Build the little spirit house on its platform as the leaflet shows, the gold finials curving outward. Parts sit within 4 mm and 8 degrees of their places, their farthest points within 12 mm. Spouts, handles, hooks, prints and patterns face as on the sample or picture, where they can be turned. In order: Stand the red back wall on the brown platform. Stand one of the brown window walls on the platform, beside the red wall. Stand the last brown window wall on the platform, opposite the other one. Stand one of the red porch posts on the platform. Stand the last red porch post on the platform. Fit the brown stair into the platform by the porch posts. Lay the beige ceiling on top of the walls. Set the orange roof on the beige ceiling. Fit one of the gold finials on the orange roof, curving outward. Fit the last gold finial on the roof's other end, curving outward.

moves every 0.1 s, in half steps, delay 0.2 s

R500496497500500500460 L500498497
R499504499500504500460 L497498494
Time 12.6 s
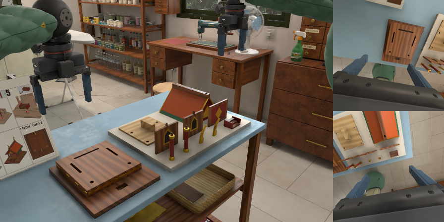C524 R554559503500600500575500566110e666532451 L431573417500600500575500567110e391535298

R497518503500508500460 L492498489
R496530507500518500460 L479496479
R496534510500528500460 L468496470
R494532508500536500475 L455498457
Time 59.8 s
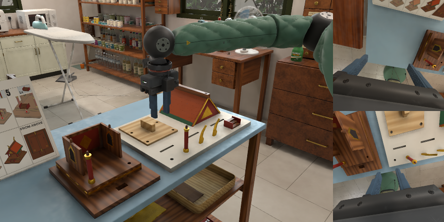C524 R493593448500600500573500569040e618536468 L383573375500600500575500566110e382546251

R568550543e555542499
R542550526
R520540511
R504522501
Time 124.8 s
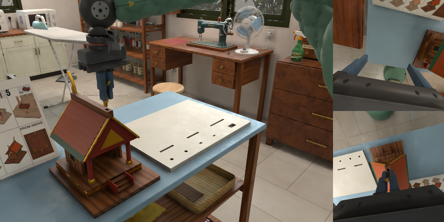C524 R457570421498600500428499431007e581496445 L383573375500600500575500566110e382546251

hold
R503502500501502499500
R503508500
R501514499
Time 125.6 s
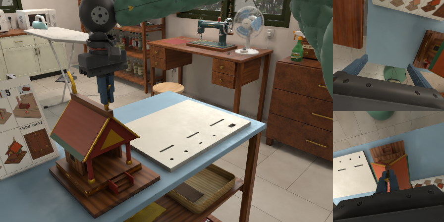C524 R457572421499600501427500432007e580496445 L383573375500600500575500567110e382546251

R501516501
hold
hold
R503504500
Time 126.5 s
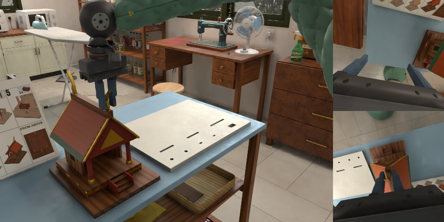C524 R457575421500600501427500432024e580497446 L383573375500600500575500567110e382546251

R503480500
R503464500
R503438500
R504416499e500480486
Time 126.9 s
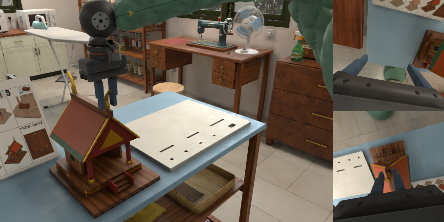C524 R457574421499600501427500432024e580497446 L383573375500600500575500566110e382546251

R513410499e506478483
R525424497e514484489
R551448495e537494500
R578470491500500500536e559498506
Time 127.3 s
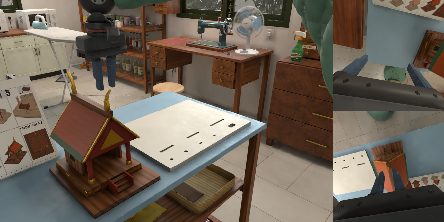C524 R457562421499600501427500432024e583492442 L383573375500600500575500566110e382545251

R602492489e579506512
R612504488e586512516
R609512488e586518516
R602514486e579520515
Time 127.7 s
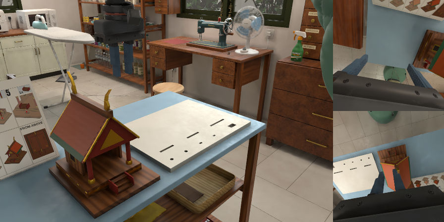C524 R471553419499600501427500432028e597490443 L383573375500600500575500566110e382546252

R575512491e555518510
R550508493
R524504496
hold
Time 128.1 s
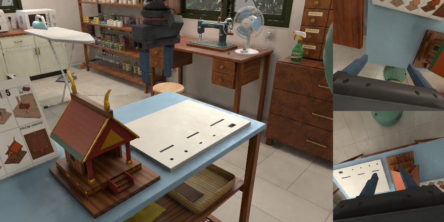C524 R491556417499600501427500432060e615493445 L384573375500600500575500567110e382546251

hold
hold
hold
hold
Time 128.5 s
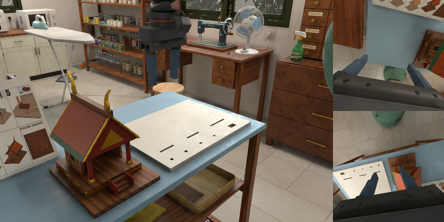C524 R494557417499600501427500432060e617494445 L383573375500600500575500567110e382546251

hold
hold
hold
hold
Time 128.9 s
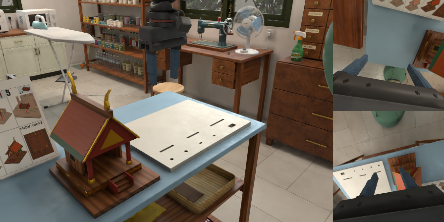C524 R494557417499600501427500432060e617494445 L383573375500600500575500566110e382546251

hold
hold
hold
hold
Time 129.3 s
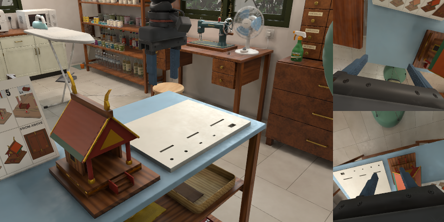C524 R494557417499600501427500432060e617494445 L383573375500600500575500566110e382546251

done
